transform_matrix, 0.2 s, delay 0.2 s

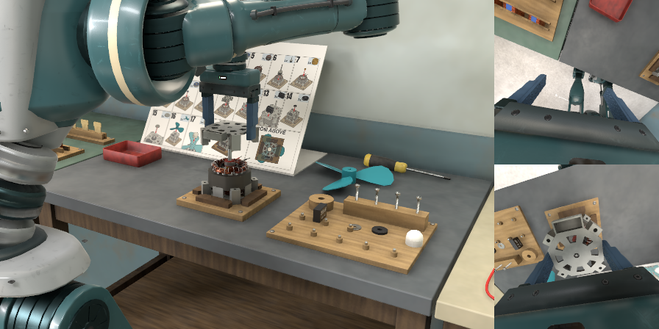R 379 -190 150, 0 -1 -100, 18 98 -1, 86. L 320 200 245, 0 0 -100, 0 -100 0, 110. Base. Camera -601 -594 435, 89 33 -32, 35 -93 1
right matrix: -0.985 0.175 0.001 0.379 0.175 0.984 -0.006 -0.190 -0.002 -0.006 -1.000 0.150; gripper: 0.086
left matrix: 1.000 0.000 0.000 0.320 0.000 -1.000 0.000 0.200 0.000 0.000 -1.000 0.245; gripper: 0.110
base: 0.000 0.000 0.000

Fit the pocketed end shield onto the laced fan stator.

right matrix: -0.985 0.175 0.001 0.379 0.175 0.985 -0.006 -0.190 -0.003 -0.006 -1.000 0.140; gripper: 0.082
